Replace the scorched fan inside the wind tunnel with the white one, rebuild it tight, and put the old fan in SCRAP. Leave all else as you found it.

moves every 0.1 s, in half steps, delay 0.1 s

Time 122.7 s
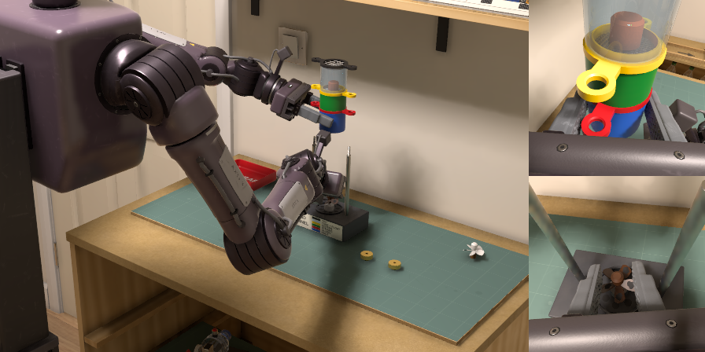C524 R541709694534557574591500458030e498671566 L542664692588531465463500407054e409613710

hold
hold
hold
R499494497
R499478497
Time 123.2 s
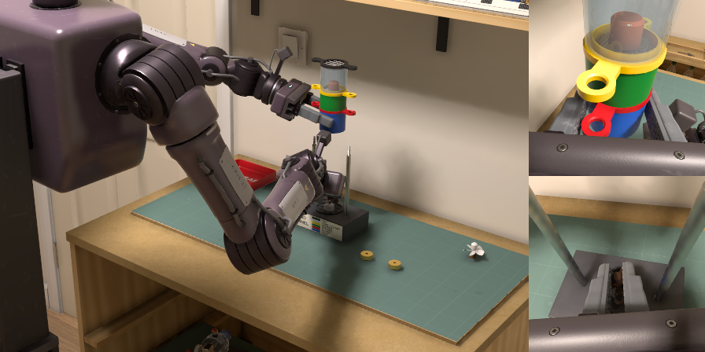C524 R541709694534558574591500458011e498671566 L542665692588531465463500407054e409613710

R499466497e500500506
R499462497
hold
hold
R498502499
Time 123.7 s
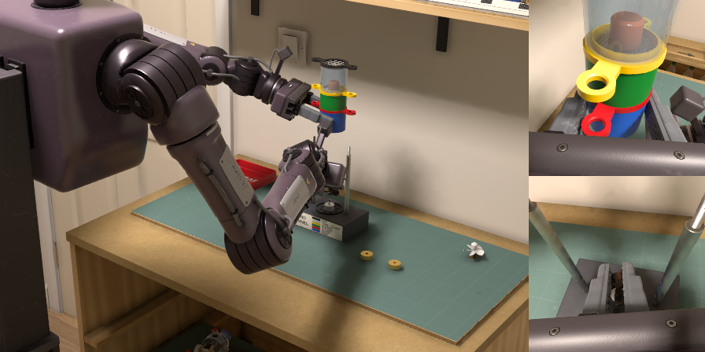C524 R541704694534557574591500458011e498671565 L542664691588531465463500407054e409613710

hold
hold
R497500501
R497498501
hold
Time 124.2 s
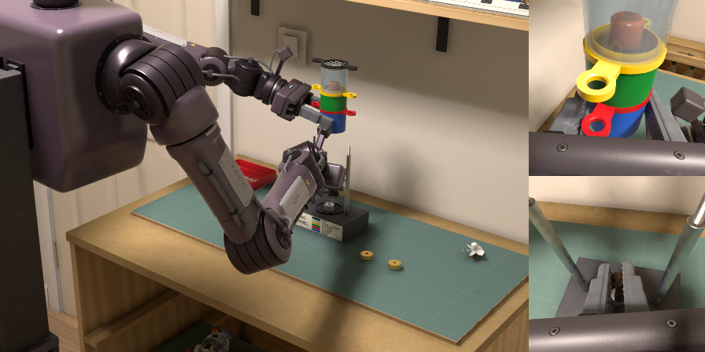C524 R541704695534558574591500458011e498671566 L542665692588531465463500407054e409613710

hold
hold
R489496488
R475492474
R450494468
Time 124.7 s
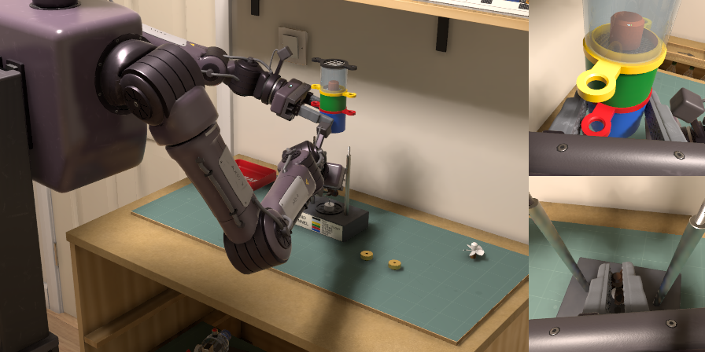C524 R540704694534558574591500458011e498671565 L542665692588531465463500407054e409613710

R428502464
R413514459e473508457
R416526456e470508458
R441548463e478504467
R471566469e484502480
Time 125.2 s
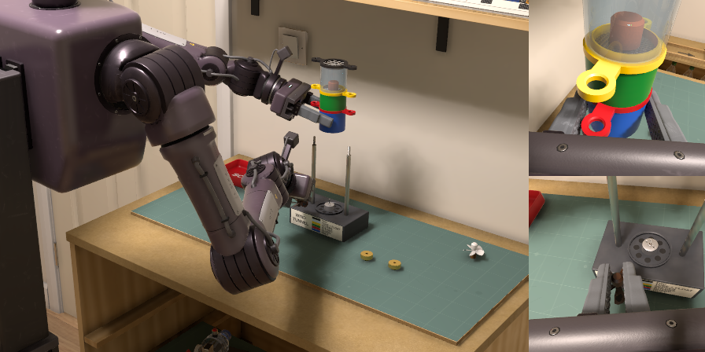C524 R521707683534558574591500458012e492673552 L542664692588531465463500407054e409613710

R488560479
R496544488
R498532495
R496526499500500500519
R496514499
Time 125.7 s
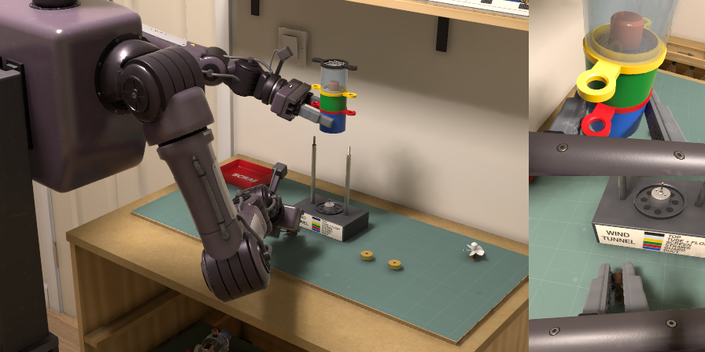C524 R517722679534558574591500458011e489673549 L542665692588531465463500407054e409613710

R498504499
L498498499
hold
hold
hold
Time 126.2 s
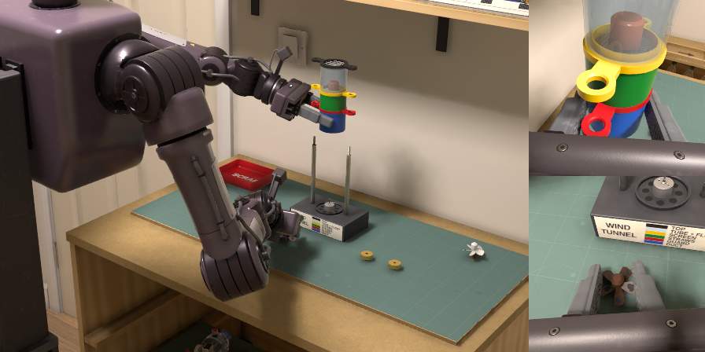C524 R517723679534558574591500458030e489673549 L542665692588531465463500407054e409613710

hold
hold
hold
R498496495
hold
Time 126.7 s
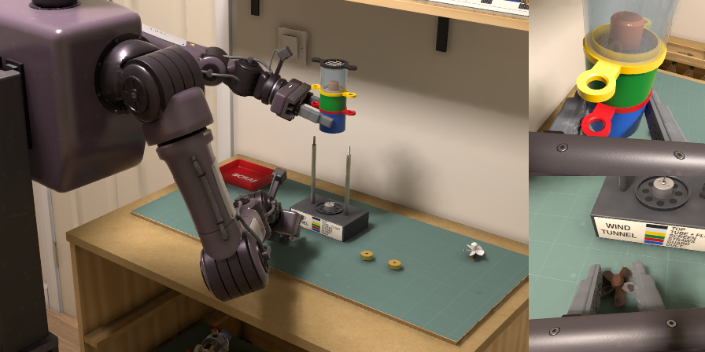C524 R517723679534557574591500458030e489673549 L542665692588531465463500407054e409613710

hold
hold
R493476489
R493452478
R509446463
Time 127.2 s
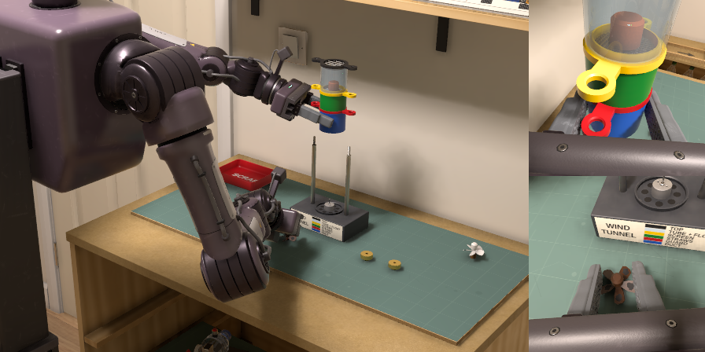C524 R517721677534558574591500458030e490673548 L542665692588531465463500407054e409613710

R529450447e517478451
R552462436e522468444
R569476429e528460444
R578482428
R580484435500504500500
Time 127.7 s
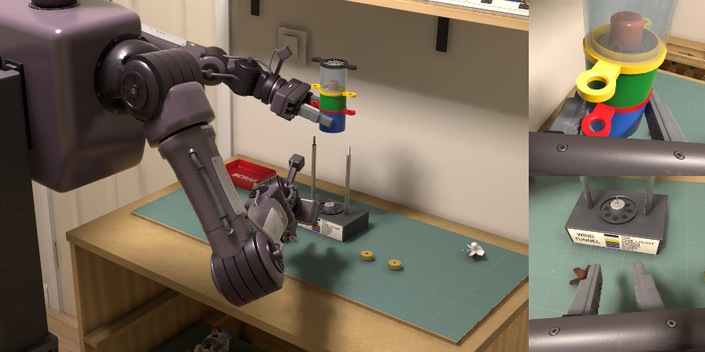C524 R528710662534558574591500458030e495664533 L542664692588531465463500407054e409613710

R589488446500510500500
R597492460500514500500
R605496477500522500500e512504519
R610500489500528500500e508520539
R609502498498530499500e511524553
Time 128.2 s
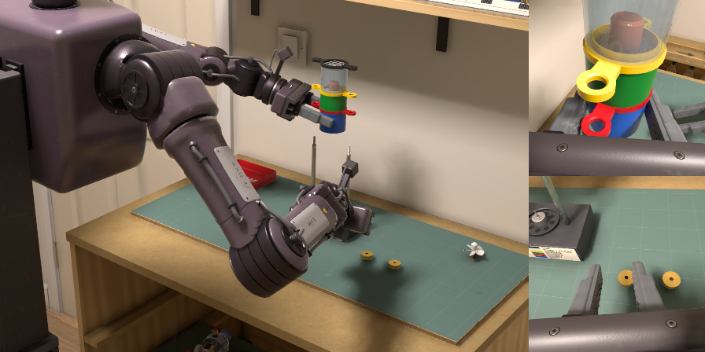C524 R554707649542558570585501448030e502657527 L542664692588531465463500407054e409613710

R608504501499530497500
R607504503501532498500
R606504501500532500500
R604502500500530500500
R597502502500528500500
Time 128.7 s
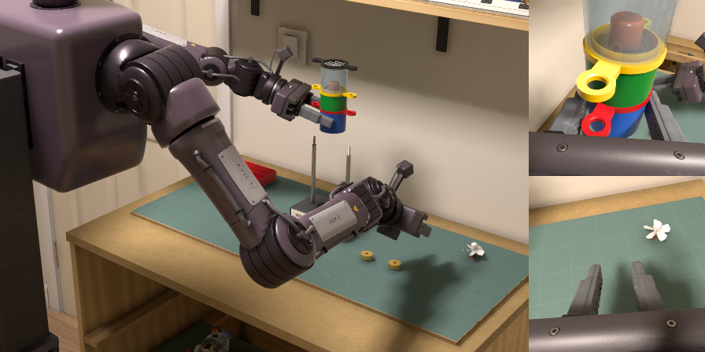C524 R586709650561558555567500425030e506662543 L542665692588531465463500407054e409613710

R576500501498524499500
R549500500499516497500
R523498500501508498500
hold
hold
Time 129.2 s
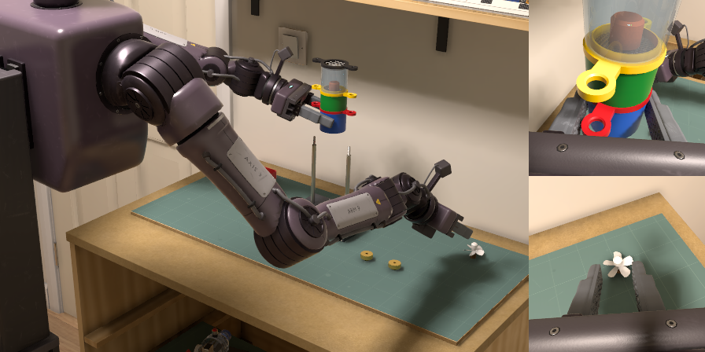C524 R605710650570558543552500414030e511662556 L542665692588531465463500407054e409613710

hold
hold
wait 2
R496496501
R496496501
hold
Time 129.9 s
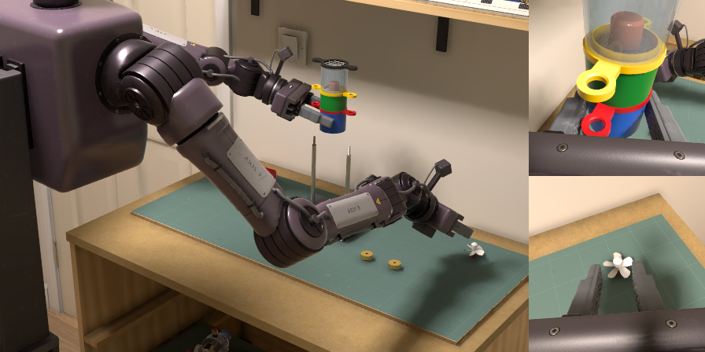C524 R604710650570558542552500414030e511662556 L542665692588531465463500407054e409613710

hold
R506508506500500500494
R515518512
R519522513
R519522511
R517522512
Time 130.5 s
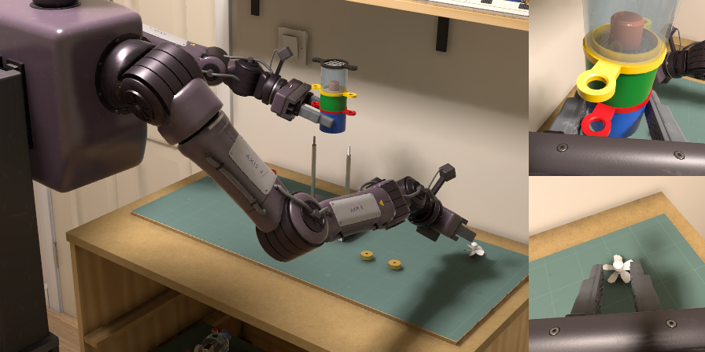C524 R608714652570558542552500414024e512661561 L542665692588531465463500407054e409613710

R518520510
R518520510
R516518510
R506508506
hold
